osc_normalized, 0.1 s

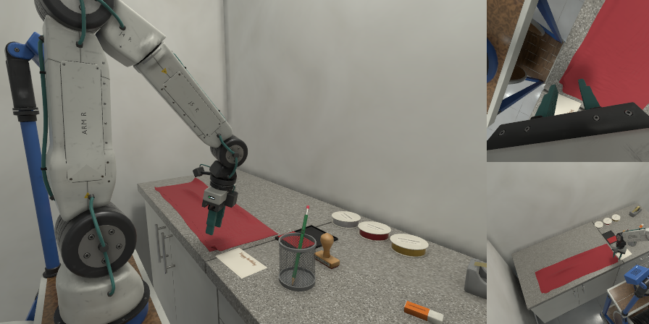R 527 53 66, -15 19 -97, 76 65 1, 40. Camera 222 -655 402, 49 85 -20, 86 -50 -3

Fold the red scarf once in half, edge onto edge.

[0.046, 0.083, -0.010, -0.046, -0.035, 0.014, 0.26]
